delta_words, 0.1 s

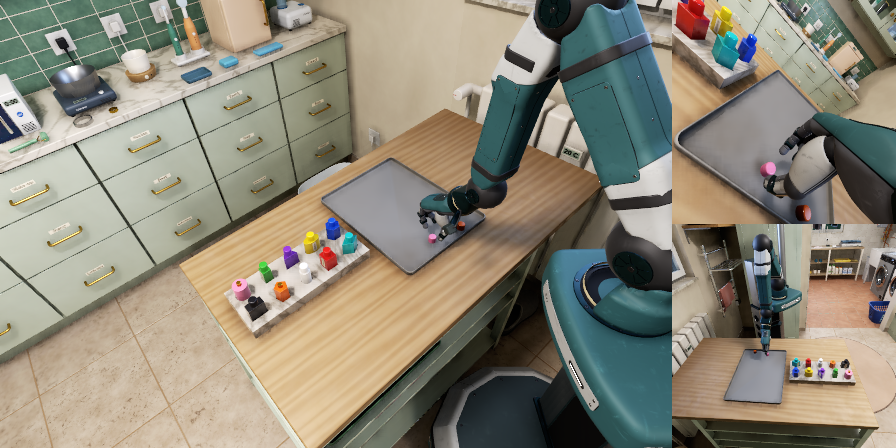R 178 743 680, 3 100 3, -57 0 82, 22, tips 15 21 124, 16 73 125, 6 43 74. Base. Camera 1550, -6 72 70, 100 9 0

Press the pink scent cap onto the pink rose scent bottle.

R right 1 down 3 away 1 tipaway 0 open 1t500500500i500500500m500500500 B500500500
